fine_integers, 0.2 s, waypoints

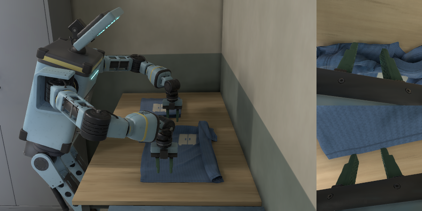R 489 -330 60, -1 1 -100, 100 -2 -1, 43. L 527 245 56, 0 -1 -100, 99 -10 0, 43. Base. Camera 529 -1630 831, -4 94 -34, 100 3 -3
48888,-32952,5994,-22388,-21905,36,4341,52701,24531,5611,23253,20975,-144,4267,0,0,0

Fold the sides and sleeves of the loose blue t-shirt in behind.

49088,-32752,4194,-22388,-21905,36,4341,52902,23932,4311,23344,20873,-145,4267,-16,8,0
